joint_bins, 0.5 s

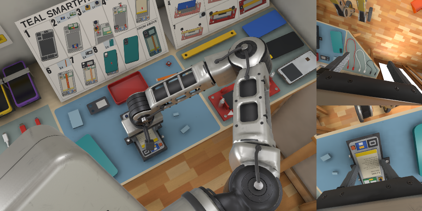R joints 86 44 -115 115 -106 66 -101, 363 -167 35, 0 0 -100, 7 100 0, 65. L joints -20 126 33 129 -58 76 -129, 319 247 288, 0 0 -100, 0 100 0, 110. Torso joints 436. Base. Camera 72 -38 981, 33 -21 -92, -54 -84 0

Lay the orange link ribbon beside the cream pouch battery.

130 129 129 130 130 130 128 147 128 128 128 128 128 128 128 255 128 128 128 128
